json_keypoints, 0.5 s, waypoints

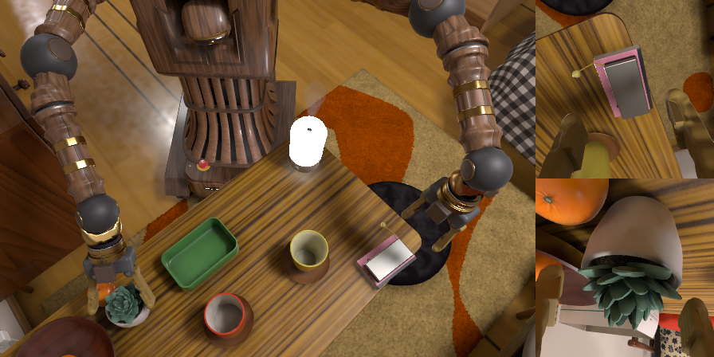R 739 -121 558, 63 11 -77, -17 99 0, 100. L 561 484 632, 12 -13 -99, 77 63 1, 70. Camera 860 186 1383, -46 -3 -89, -7 100 0
{"right": {"points": [663.5, -133.3, 650.6, 748.9, -179.7, 558.1, 728.6, -61.4, 557.9]}, "left": {"points": [546.7, 499.0, 750.6, 595.6, 512.4, 632.8, 525.7, 455.3, 631.9]}}

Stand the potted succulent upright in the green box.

{"right": {"points": [663.2, -132.6, 628.8, 749.0, -178.7, 536.6, 728.5, -60.5, 536.4]}, "left": {"points": [546.1, 499.6, 750.6, 594.7, 513.4, 632.8, 525.6, 455.5, 632.0]}}
